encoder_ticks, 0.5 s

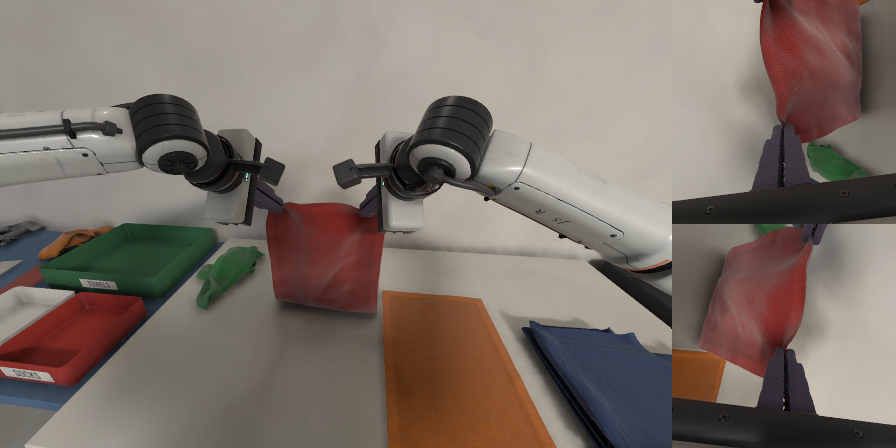R joints 92 27 -67 101 -130 84 153, 623 -59 1122, 79 18 -59, 60 1 80, 3. L joints 120 38 -104 99 70 -57 -27, 646 118 1122, 78 -19 -60, -59 7 -80, 3. Torso joints 314. Base. Head 0 26. Camera 162 0 1315, 90 0 -44, 0 -100 0
3093,2357,1287,3201,572,3005,3787,3,3409,2475,870,3180,2847,1400,1738,3,314,0,0,2048,2048,2342

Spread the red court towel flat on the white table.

3044,2377,1277,3320,577,3061,3874,2,3406,2527,843,3311,2831,1369,1812,3,315,0,0,2048,2048,2342
